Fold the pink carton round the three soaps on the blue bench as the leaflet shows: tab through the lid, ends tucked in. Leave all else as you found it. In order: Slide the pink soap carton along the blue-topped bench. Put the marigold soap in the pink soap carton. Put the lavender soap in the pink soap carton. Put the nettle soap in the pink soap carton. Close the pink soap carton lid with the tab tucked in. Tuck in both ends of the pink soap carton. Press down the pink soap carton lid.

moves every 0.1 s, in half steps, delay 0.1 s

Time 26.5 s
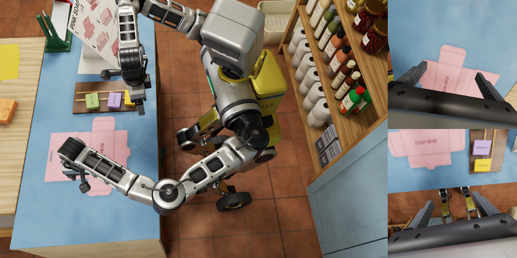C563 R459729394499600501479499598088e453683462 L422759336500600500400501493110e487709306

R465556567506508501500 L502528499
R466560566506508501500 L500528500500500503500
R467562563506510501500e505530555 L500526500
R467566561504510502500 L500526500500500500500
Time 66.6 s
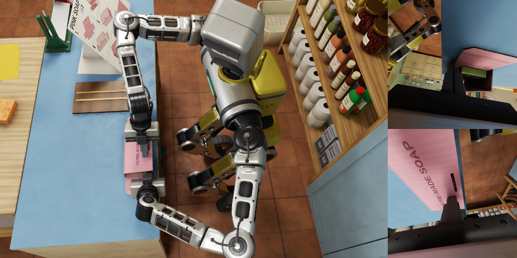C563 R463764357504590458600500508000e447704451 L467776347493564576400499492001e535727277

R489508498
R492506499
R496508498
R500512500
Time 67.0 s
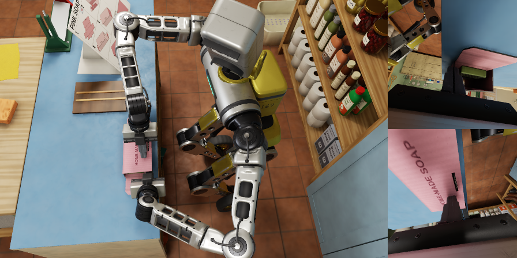C563 R462765357504591458600499508000e447705451 L467776347494564576400499492001e535727277

R500514500e500498497
R500516500
hold
hold
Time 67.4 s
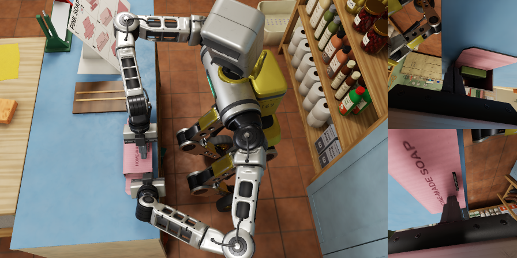C563 R462767357503590457600500507000e447705450 L467776347493564576400499492001e535727277

R498504501 L500504500
R498496501 L500502500499500498513
R500484500
R499472498 L500498497
R500464500 L503488483
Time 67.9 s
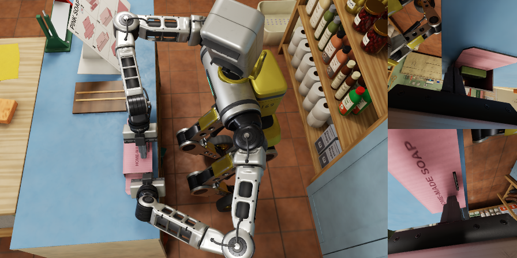C563 R462766357503591458600500507000e447704450 L467776347494564576400499492001e535727277

R499464506501496502500 L502474469
R497476537508470501500 L502462459
R490488571515444504500 L504464458499502498486
R484496588518432504500 L501472467489520498500
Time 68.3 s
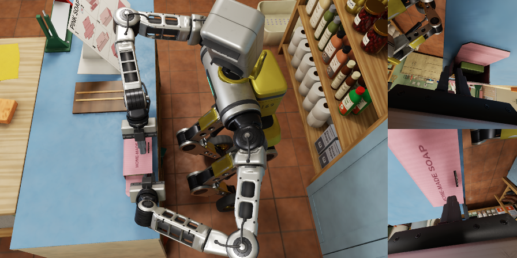C563 R462759360506592461599500516000e447701453 L468771342494564576400500492014e538725276

R485500592517430507500 L500482480478542501500e446490507
R482504592517430510500 L497488485471552504500
R482508592517428513500 L497488485469554505500
R481512590515428514500 L494490482470554507500
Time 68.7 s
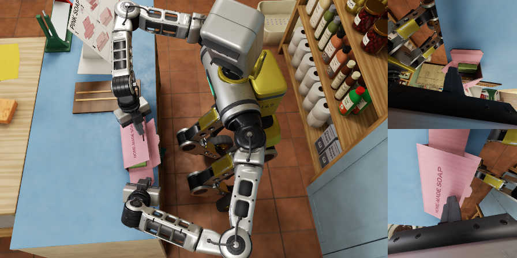C563 R458758380516596478578501562000e447703464 L467766336511574566401499517000e530723278

R480516588512430516500 L490492480473552510500
R480524586510430517500e508500546 L488494479475552513500
R480534581508430519500e510504552 L486496478474554516500
R479548570504430519500e511512549 L484500477477552519500
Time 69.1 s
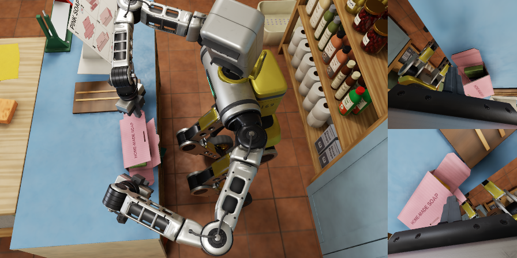C563 R454762399512599495536500593000e448704473 L466764332526587542416500554000e518720281

R482558557503434518500e509522540 L481504477480552520500
R490558534501458512500 L482510478481552521500
R496552518 L482516481483552524500
R499532506 L484520484485552528500e502492499
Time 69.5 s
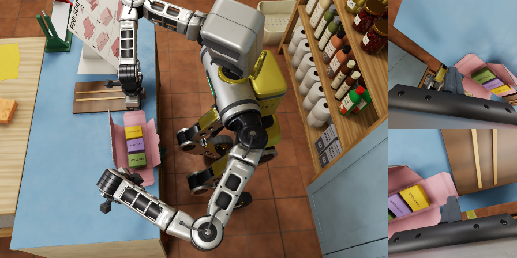C563 R451773411501600500493500600000e450708482 L462765327524596517443500582000e512718284

L485522486488552528500
L487522489491552529500
L488524494494548526500
L492536496497530517500
